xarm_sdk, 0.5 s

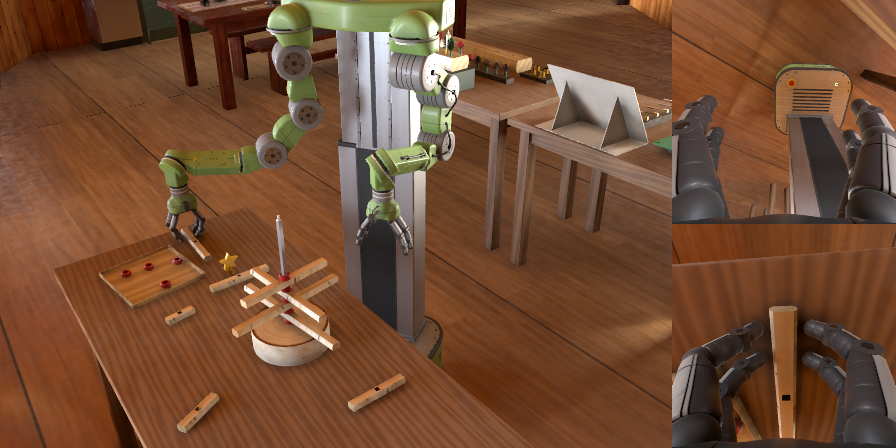R 325 -510 16, 0 1 -100, -84 54 1, 39, tips 18 -28 146, 18 28 147, -18 28 146, -18 -28 147. L 252 172 90, 0 0 -100, 0 -100 0, 126, tips 18 74 147, 18 -74 147, -18 -74 147, -18 74 147. Base. Camera 1846 910 1131, -76 -43 -48, -46 89 -6
right.set_servo_cartesian([325.1, -509.9, 15.7, 179.7, 0.3, -122.4])
right.set_gripper_position(264)
right.move_thumb(18.2, -27.5, 146.4)
right.move_index(18.4, 27.7, 146.6)
right.move_middle(-18.4, 27.5, 146.2)
right.move_ring(-18.4, -27.5, 146.6)
left.set_servo_cartesian([251.5, 171.7, 90.3, -180.0, 0.1, 0.0])
left.set_gripper_position(850)
left.move_thumb(18.4, 74.0, 146.6)
left.move_index(18.4, -74.1, 146.5)
left.move_middle(-18.4, -74.1, 146.5)
left.move_ring(-18.4, 74.1, 146.5)
base.move(0.0, 0.0, 0.0)

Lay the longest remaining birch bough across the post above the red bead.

right.set_servo_cartesian([325.2, -508.8, 15.6, 179.8, 0.3, -122.4])
right.set_gripper_position(186)
right.move_thumb(18.2, -19.5, 146.4)
right.move_index(18.4, 19.7, 146.6)
right.move_middle(-18.4, 19.5, 146.2)
right.move_ring(-18.4, -19.5, 146.6)
